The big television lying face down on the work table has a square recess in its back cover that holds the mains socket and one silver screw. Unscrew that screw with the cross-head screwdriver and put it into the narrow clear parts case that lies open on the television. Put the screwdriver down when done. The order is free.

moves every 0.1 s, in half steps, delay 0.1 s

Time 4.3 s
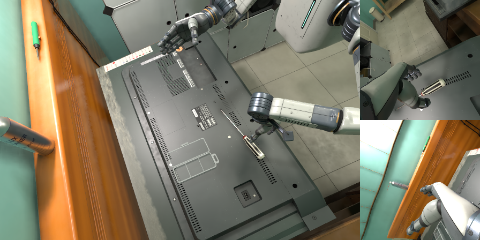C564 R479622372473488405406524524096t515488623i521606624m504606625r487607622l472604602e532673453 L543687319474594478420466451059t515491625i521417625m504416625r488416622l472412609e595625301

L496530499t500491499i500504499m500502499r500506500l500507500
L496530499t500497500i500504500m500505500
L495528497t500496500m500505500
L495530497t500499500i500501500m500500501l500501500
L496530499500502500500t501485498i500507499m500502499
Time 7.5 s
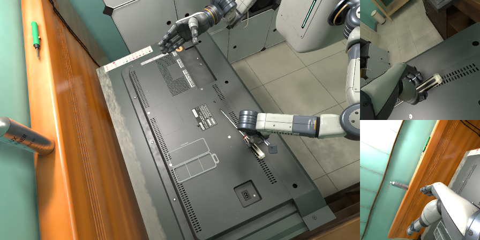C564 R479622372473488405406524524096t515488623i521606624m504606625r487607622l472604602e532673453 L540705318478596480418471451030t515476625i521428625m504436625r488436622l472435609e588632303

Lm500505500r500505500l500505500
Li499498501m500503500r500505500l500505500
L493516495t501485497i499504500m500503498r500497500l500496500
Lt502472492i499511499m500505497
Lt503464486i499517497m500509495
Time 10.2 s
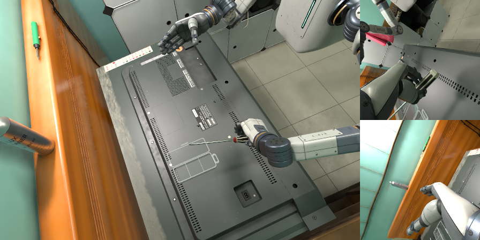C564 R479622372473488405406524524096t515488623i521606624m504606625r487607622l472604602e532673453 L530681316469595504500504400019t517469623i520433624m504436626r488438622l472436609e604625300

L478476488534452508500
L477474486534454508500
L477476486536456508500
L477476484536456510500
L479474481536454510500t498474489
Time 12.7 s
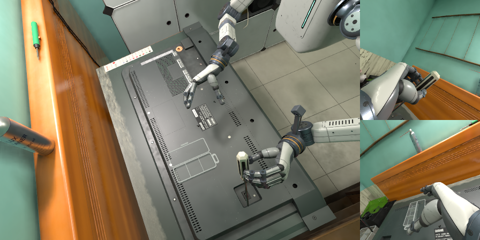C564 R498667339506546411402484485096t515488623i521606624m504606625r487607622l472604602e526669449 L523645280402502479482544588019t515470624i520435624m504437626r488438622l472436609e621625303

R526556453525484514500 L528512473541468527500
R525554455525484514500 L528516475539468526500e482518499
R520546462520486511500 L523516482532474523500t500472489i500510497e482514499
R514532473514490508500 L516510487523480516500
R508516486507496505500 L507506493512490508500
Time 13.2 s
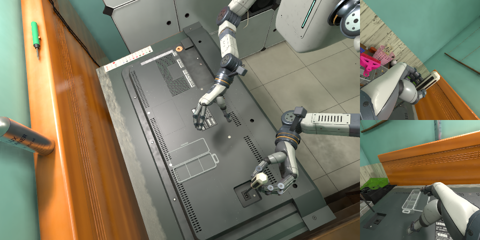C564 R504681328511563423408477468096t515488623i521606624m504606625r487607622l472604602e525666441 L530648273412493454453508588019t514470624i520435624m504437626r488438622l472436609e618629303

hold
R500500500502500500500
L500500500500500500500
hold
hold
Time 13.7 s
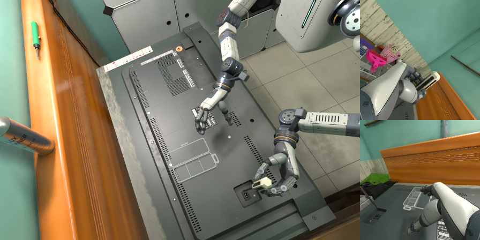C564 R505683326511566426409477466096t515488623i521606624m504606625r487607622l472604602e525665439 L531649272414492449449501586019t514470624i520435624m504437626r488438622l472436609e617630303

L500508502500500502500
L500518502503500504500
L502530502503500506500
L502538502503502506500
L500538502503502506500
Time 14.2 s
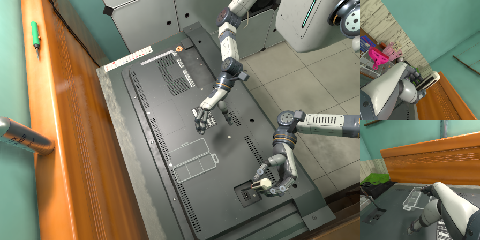C564 R505683326511566426409477466096t515488623i521606624m504606625r487607622l472604602e525665439 L531655272414490450450498586019t514470624i520435624m504437626r488438622l472436609e616634304

L498532502503500504500
L495526505
L494524503
L492518503
L492510503
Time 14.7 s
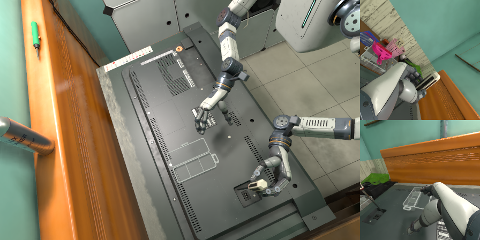C564 R505683326511566426409477466096t515488623i521606624m504606625r487607622l472604602e525665439 L530663273414489449449496586019t514470624i520435624m504437626r488438622l472436609e613639305

hold
L500500500
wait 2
L500500500t500485496i500505499m501509497
Lt499500500i500501500m500501500
Lt500502500i500498500m500498500r500498500l500498500
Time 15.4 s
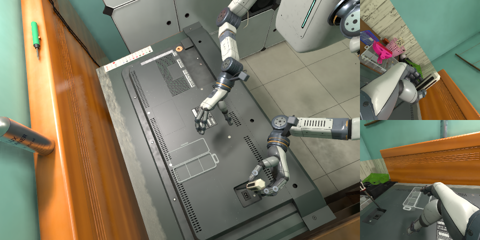C564 R505683326511566426409477466096t515488623i521606624m504606625r487607622l472604602e525665439 L529663273414489449449496586021t514472624i520435624m504437626r488438622l472436609e613639305

Lt500503499i500495500m500496499r500495500l500495500
Lt501507500i500490501m500491499r500490500l500489500
Lt501507500i500492501m500490499r500490500
Li501498501m500494500
Lt500502500m500499500
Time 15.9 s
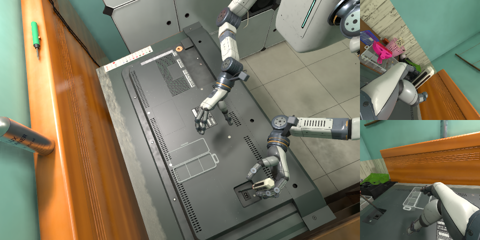C564 R505683326511566426409477466096t515488623i521606624m504606625r487607622l472604602e525665439 L529663273414489449449496586038t515479624i520425625m504426625r488428622l472426609e613639305

L499496496503500504500t500502500i501500500m500499500r500498500l500497500
L496490490506502509500i500499500
L493480485511502516500t500505500i500495500m500495500r500495500l500495500
L492472477518502523500
L492470477519502525500t500505500i500495500m500496500r500495500l501496500
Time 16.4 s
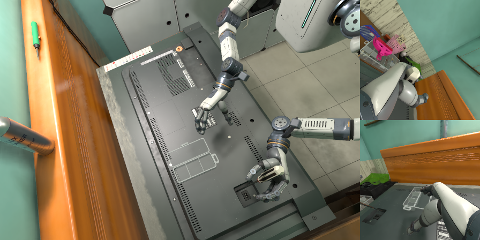C564 R505683326511566426409477466096t515488623i521606624m504606625r487607622l472604602e525665439 L528659270415483449452483586047t515484624i521423625m504422625r488422622l472420609e613637304

L493474481514500520500
L496484489508500513500l500498500
hold
hold
hold
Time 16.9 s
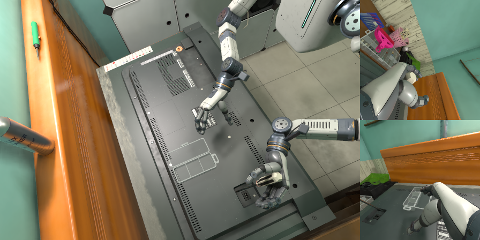C564 R505683326511566426409477466096t515488623i521606624m504606625r487607622l472604602e525665439 L527655267417478448455472585052t515487624i521420625m504420625r487419622l472417609e614636304

hold
Lt501500501
Lt516493501i500489500m500495501r500499500
Lt542471493i502471495m500479502r499489500l499497499
Lt552448477i504453484m500457497r498467497l495485496
Lt535434461i505453475m501441482r496449485l492475490
Lt503437456i503472482m501456480r496455480l491471483
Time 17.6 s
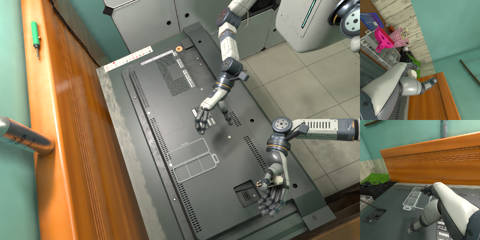C564 R505683326511566426409477466096t515488623i521606624m504606625r487607622l472604602e525665439 L527655267417478448455472585052t566449611i524380616m503386626r486395621l469407607e614636304

Lt483457469i501489490m501479486r498477485l494478483
Lt482479486i501494494m500490491r499489490l498490492
R500502500 Lt491495499i500504502m500498498l498495495
Lt500501502i498527512m500517510r501507505l500502501
Lt504504503i497548510m500545514r502533514l502517509
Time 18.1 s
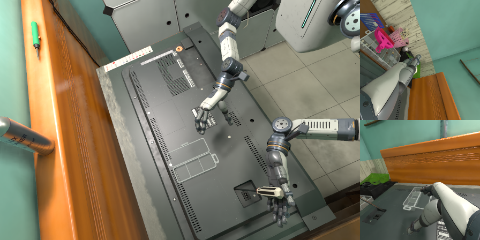C564 R506683326511566426409477466096t515488623i521606624m504606625r487607622l472604602e525665439 L528655267417478448455472585025t559397574i526364603m504352607r483358600l461380589e614636304

Lt503504503i498547500m500554503r503553509l505536508
Li499530492m500542494r503548497l506543498
Lt504504502r502527493l504529493
Lt503503503m500508497
Li500501500r500504498l500505497
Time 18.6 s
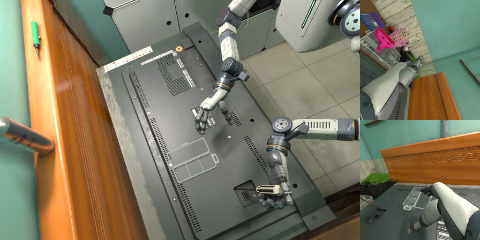C564 R505683326511566426409477466096t515488623i521606624m504606625r487607622l472604602e525665439 L527655267417478448455472585000t564403579i523419605m504415612r487420607l468429593e614636304

Lt500501501i500504499m500505498r500506497l500505497
Li499513493m500515492r501515491l500502498
Li499513493
Li499512492m501512491r501512491
Li500501500m501510490r500510490
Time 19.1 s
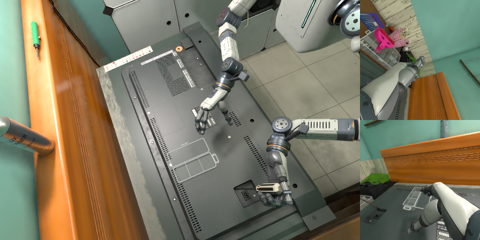C564 R505683326511566426409477466096t515488623i521606624m504606625r487607622l472604602e525665439 L527655267417478448455472585000t564404580i522433597m505431603r488436597l468432591e614636304

Lm500510489r500509490
Lm500508489r500507489
Lm500507489r500506489
Lm500507488r500499502
Lm500507488
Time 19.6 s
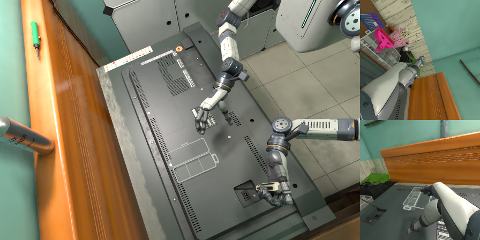C564 R505683326511566426409477466096t515488623i521606624m504606625r487607622l472604602e525665439 L527655267417477448455472585000t565404579i522432599m505445584r488447584l468432590e614636304

L500500500502500500500i500502498m500500499r500500499l501504497
Li500503498m500500499r500501499l501505496
Li500504497m500500499r500501498
Li500504497r500501498l500504498
Li500504496m500501497r500502497l500504498
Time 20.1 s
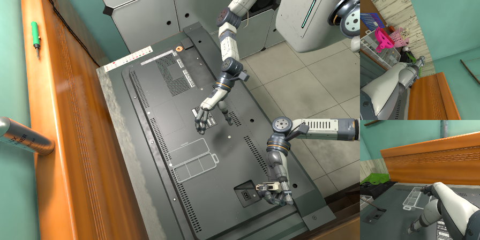C564 R505683326511566426409477466096t515488623i521606624m504606625r487607622l472604602e525665439 L527655267417478448455472584000t565405579i522436595m505448581r488446585l469436587e614636304

Li500504496r500502497
Li500504496m500501497r500502497l501504498
Lm500501497
Li500502497m500501497r500501498
Li500502497m500501497r500501498l500502498
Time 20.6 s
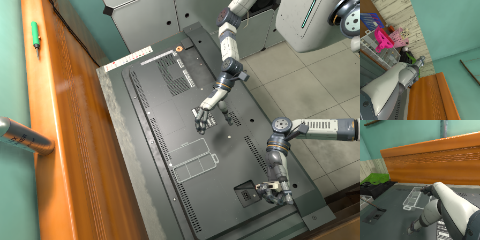C564 R505683326511566426409477466096t515488623i521606624m504606625r487607622l472604602e525665439 L527655267418477448455472585000t566405579i523441590m505450579r488448582l470439587e614636304

L500496500i500502497m500501497
L502490500i500502497m500501497r500501497
L508480497i500502497m500501497
L510468496i500502497m500501497
L508466499498506498500i500502497m500501497r500501498
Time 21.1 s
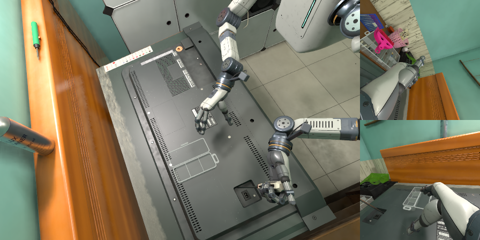C564 R505683326511566426409477466096t515488623i521606624m504606625r487607622l472604602e525665439 L529651266417478448455472585000t566405579i523444585m505452578r488450580l470441585e615633303

L504468501491516497500m500501497r500501498l500501499
L501478506487526496500i500502497m500501497r500501498
L495490509485530494500m500501497r500501498l500501499
L492496512483532495500i500502497m500501497r500501497l500501499
L490498510483532495500m500501497
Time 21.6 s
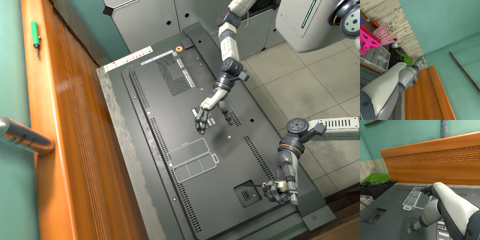C564 R505683326511566426409477466096t515488623i521606624m504606625r487607622l472604602e525665439 L528646269408476468472482594000t566405579i522446582m505454576r488452578l469442584e621625303

L490498510481534493500i500501497m500501497r500501497l500501499
L490498512481534493500i500501497m500501497
L490498512483534495500i500501497
L490498512483532495500i500501497m500500497r500501497l500501499
L492498510485528493500i500501497m500500497
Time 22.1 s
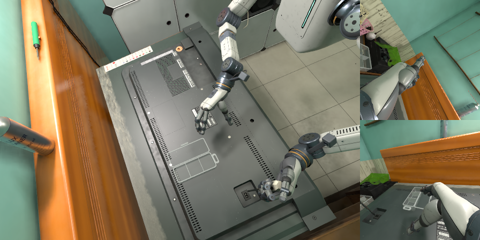C564 R505683326511566426409477466096t515488623i521606624m504606625r487607622l472604602e525665439 L524645273403478505505502600000t567405579i522448581m505456574r488454575l469443583e624620303

L493498507487522494500i500501497
L497498505491514497500i500501497m500500497r500501497l501501499
Li500501497
L500500500i500501497m500500497
Li500501497m500500497r500501497l500501499
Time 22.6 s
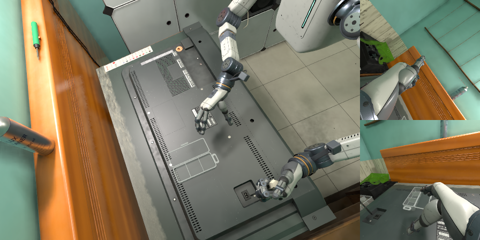C564 R505683326511566426409477466096t515488623i521606624m504606625r487607622l472604602e525665439 L523645275403481518516509598000t567405579i522449580m505456573r488456573l470444581e624619303

Li500501497
Lm500500497l500501499
Li500501497m500500497l500501499
Lr500500497
Li500501497m500500497l500501499
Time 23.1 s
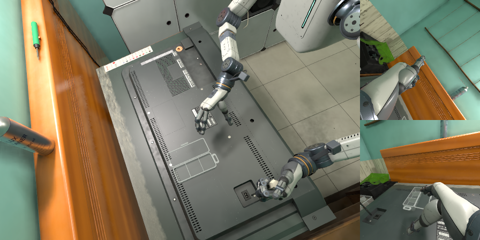C564 R505683326511566426409477466096t515488623i521606624m504606625r487607622l472604602e525665439 L523645275403481517516509598000t567405579i522450579m505457572r488457572l470445580e624620303

hold
L498498500i500501497m500500497r500500497l500501499
Ll500501499
Lm500500496r500500497e500500502
L500500502i500501497l500501499e500502500
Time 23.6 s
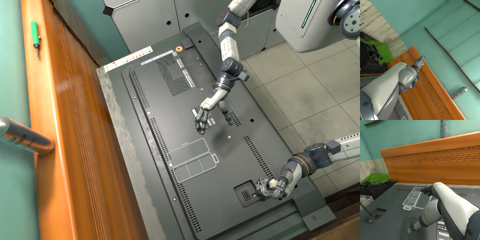C564 R505683326511566426409477466096t515488623i521606624m504606625r487607622l472604602e525666439 L523645275403481517516508598000t567405579i522451579m505458571r488457571l470446578e624620303

Lr500500497e500500500
Ll500501499e500500500
L498500500i500501497m500500496r500500497l500501499e500500500
Le522534510
Lr500500497l500501499e529552517
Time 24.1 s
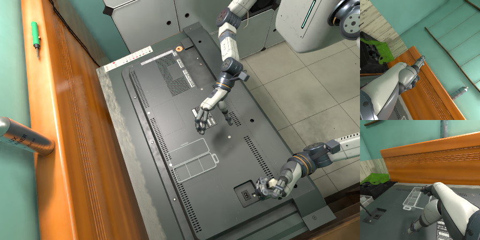C564 R505683326511566426409477466096t515488623i521606624m504606625r487607622l472604602e525666439 L522645276404481518517509598000t567406579i522452578m505459571r488458571l470448577e624621303

L507504495i500501497e548568528
Lr500500497l500501499e555580537
L523496480498494498500e556588545
Li500501497m500500496r500500497e547586549
L514496485l501501499e528576544
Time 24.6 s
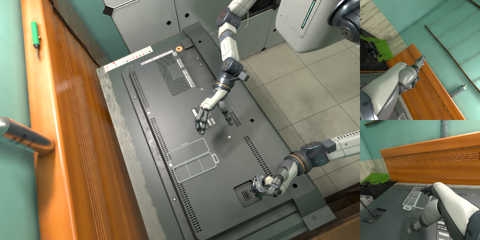C564 R505683326511566426409477466096t515488623i521606624m504606625r487607622l472604602e525666439 L523645276404481518517508598000t567406579i522452578m505459570r488459570l470448576e630633308

Lr500500497e508564535
Le502558534
Li500501497r500500497l500501499e497546529
hold
hold
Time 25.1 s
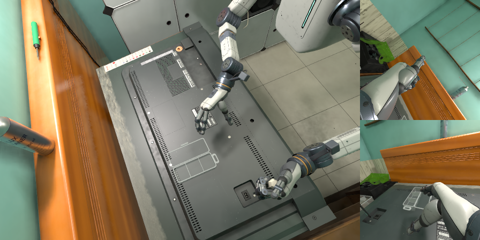C564 R505683326511566426409477466096t515488623i521606624m504606625r487607622l472604602e525665439 L523645275403481518516509598000t567406579i522453577m505460570r488459570l471449575e633651319

Li500501496r500500497l500501499
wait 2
L500502500500500498500l500501499
L500504498r500500497
L499506496502500498500
L499508494501500496500l500501499
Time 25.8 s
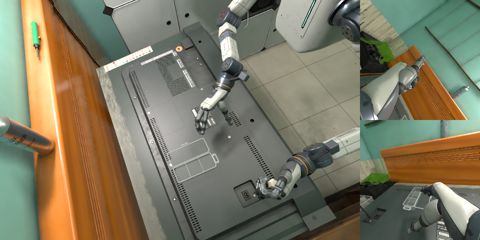C564 R505683326511566426409477466096t515488623i521606624m504606625r487607622l472604602e525666439 L523646275403482518516509598000t567406579i522454577m505460570r488460569l471450575e633651318

L499510494m500500496r500500497
L497510496499498496500
L497506496
L500502498r500500497l500501499
L502504498m500499496
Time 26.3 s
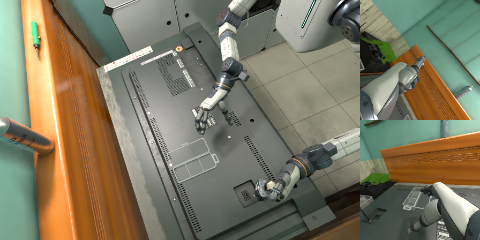C564 R505683326511566426409477466096t515488623i521606624m504606625r487607622l472604602e525666439 L523648273403484517516508598000t567406579i522454577m505460569r488460569l471451575e632651318

hold
L500500500r500500497
Ll500501499
hold
L500500500r500500497
L498504500
L498506502498500500500
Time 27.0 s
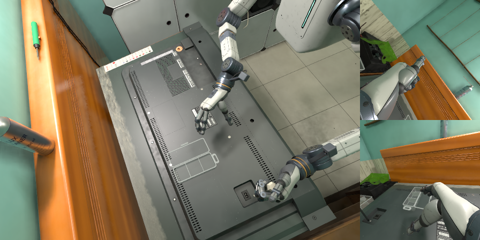C564 R505683326511566426409477466096t515488623i521606624m504606625r487607622l472604602e525666439 L523648273403484517516508598000t567406579i522454577m505460569r488461568l471452574e632651318

L500504502r500500497l500501499
L500502500
L500502500500502500500
Lr500500497
hold
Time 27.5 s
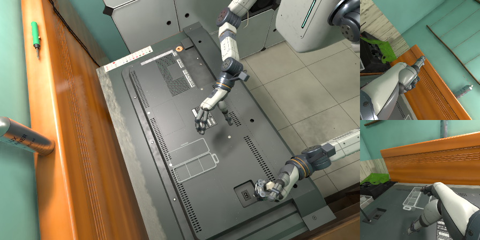C564 R505683326511566426409477466096t515488623i521606624m504606625r487607622l472604602e525666439 L523649273403484518516509598000t567406579i522454577m505461569r488462568l471452574e632650317

hold
Lr500499496
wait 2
L502500500498500502500r500500497
hold
L500500498
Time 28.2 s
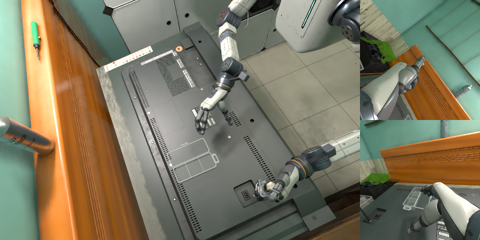C564 R505683326511566426409477466096t515488623i521606624m504606625r487607622l472604602e525666439 L523649273403483518516509598000t567406579i522454577m505461569r489462567l471452574e632650317

hold
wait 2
L500500502498500500500
L500502502
L500506502
L500506500
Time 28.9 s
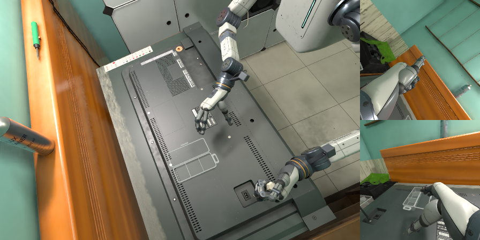C564 R505683326511566426409477466096t515488623i521606624m504606625r487607622l472604602e525666439 L523650273403483518516510598000t567406579i522454577m505461569r489462567l471452574e631650317

L500506500
L500508500
Ll500501499
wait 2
L498508502r500499496
L496510503
L496514503m500499496
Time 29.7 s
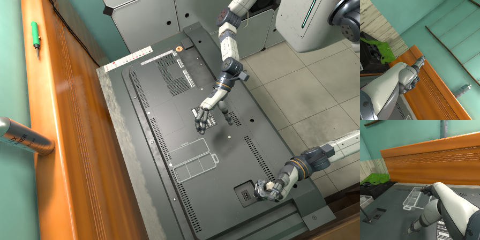C564 R506683327511566426409477466096t515488623i521606624m504606625r487607622l472604602e525666439 L523650274403483518516511598000t568406579i522454577m505461569r489462567l471453574e631650317

L498516502
hold
hold
hold
L499516496502484502500
L496514490502470502500e471606580
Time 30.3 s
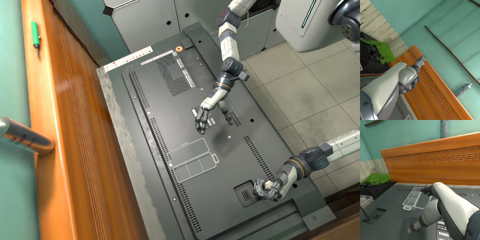C564 R506683327511566426409477466096t515488623i521606624m504606625r487607622l472604602e525666439 L522650274403484517515512598000t568406579i522454577m505461569r489462567l471453574e630655320

L496514490502468502500e456604587
L497512494503472504500e463560555
L497512494503476504500e479524522
L496512501502494502500
L497512509502514502500e500506510
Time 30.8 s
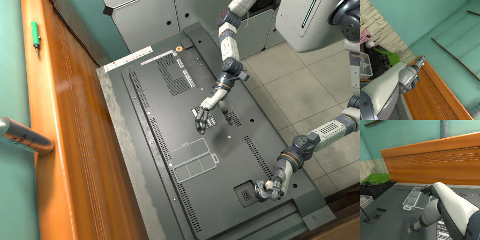C564 R506683327511566426409477466096t515488623i521606624m504606625r487607622l472604602e525666439 L522651270402483492490512599000t568406579i522454577m505461569r489462567l471453574e624668331

L501514508504524501500e518480485
L504514510504530501500e536434441
L504514513504536501500e542394412
L505516515504542501500e524382413
L505516515504542501500e498392427
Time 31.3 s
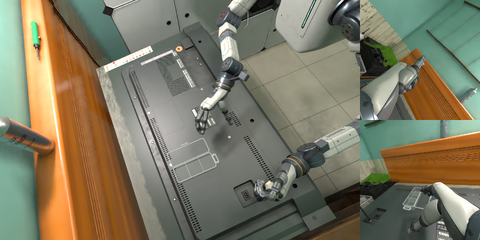C564 R506683327511566426409477466096t515488623i521606624m504606625r487607622l472604602e525666439 L522650274403484518516512598000t568406579i522454577m505461569r489462567l471453574e631650316

L509514515504546501500e480408443
L510514508504532501500l500501499e480450469
L502514500504498501500
L497514492504470501500
L496516489504460501500m500499496
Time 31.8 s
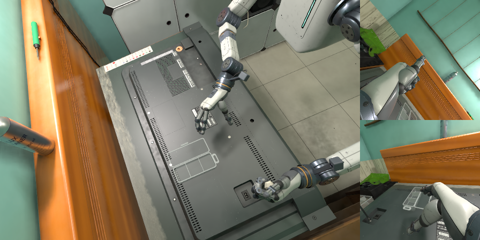C564 R506683327511566426409477466096t515488623i521606624m504606625r487607622l472604602e525666439 L523650277408484535534512593000t568406579i522454577m505461569r489462567l471453574e630642311

L498516490504468501500
hold
L500516500504496501500
hold
hold
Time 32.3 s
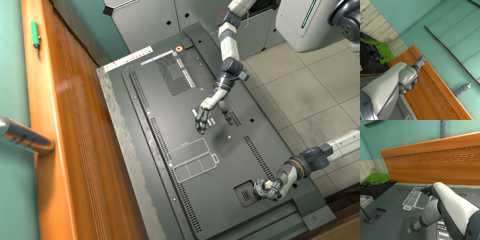C564 R506683327511566426409477466096t515488623i521606624m504606625r487607622l472604602e525666439 L522650274403483518516512598000t568406579i522454577m505461569r489462567l471453574e631653318

L504504497
L505496493504496501500
L504494489502484502500l500501498
L500494490500474502500e465598579
L499492492500476502500
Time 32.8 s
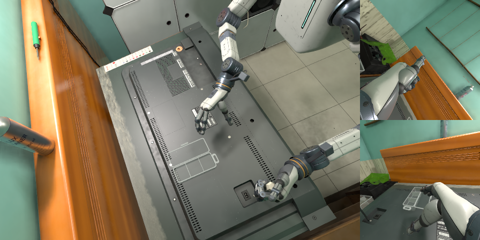C564 R506683326511566426409477466096t515488623i521606624m504606625r487607622l472604602e525666439 L523650272402483510508511599000t568406579i522454577m505461568r489462567l471453573e628664327

L497496496500482502500r500499497
L498502498500484500500
L497504496500482500500
L499502492500478500500
L498498490500472500500
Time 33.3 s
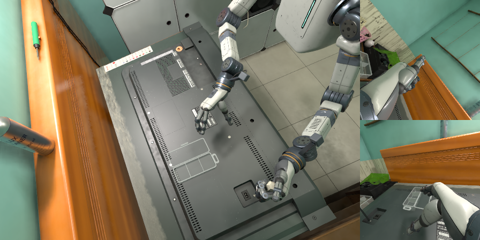C564 R505683326511566426409477466096t515488623i521606624m504606625r487607622l472604602e525666439 L523649270402482492490511599000t568406579i522454577m505461568r489462567l471453573e604681351

L496498490500466500500
L496500489500466500500
L497500492500476500500
hold
Le502500500
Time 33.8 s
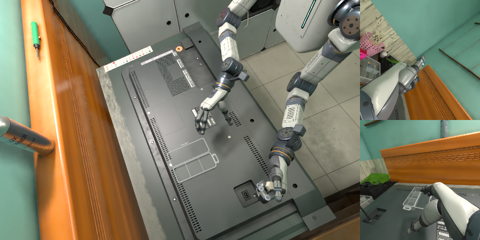C564 R505683326511566426409477466096t515488623i521606624m504606625r487607622l472604602e525666439 L523649266407483467465510593000t568406579i522454577m505461568r489462567l471453573e584681364

hold
hold
L502500498
L503502495500500498500
hold
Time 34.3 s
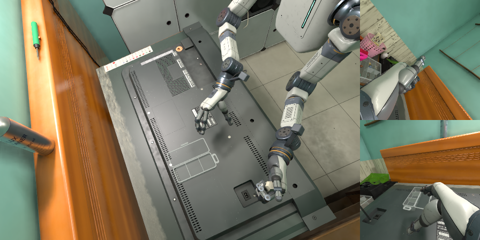C564 R505683326511566426409477466096t515488623i521606624m504606625r487607622l472604602e525666439 L523649266407482467465510593000t568406579i522454577m505461568r489462567l471453573e586681363

Le509502494
L500502500
L500506500
L500506500
L500506500
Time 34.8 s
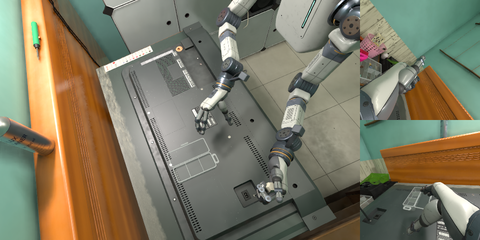C564 R505683326511566426409477466096t515488623i521606624m504606625r487607622l472604602e525666439 L523650266407483467465511593000t568406579i522454577m505461568r489462567l471453573e587681362

hold
hold
hold
L496508501
L494510503e510502496
L494512503500500500500e512502498
